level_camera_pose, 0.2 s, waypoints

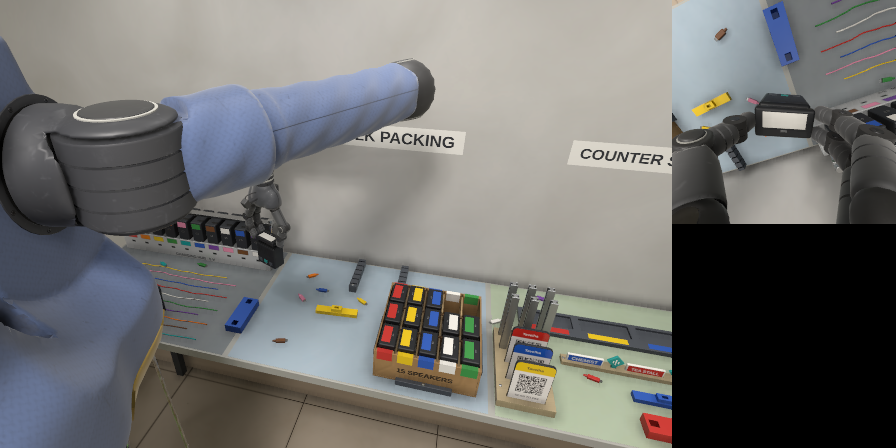R -211 703 1107, -1 100 0, -78 -1 63, 73, tips 0 -48 176, 15 48 178, -15 47 178. Base. Camera 923, -1 51 86, 100 1 0
R447676527499600500422499563073t500500500i500500500m500500500 B500500500

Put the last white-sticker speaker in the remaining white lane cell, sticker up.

R463676522499600500431499573058t500513498i500489499m500489499
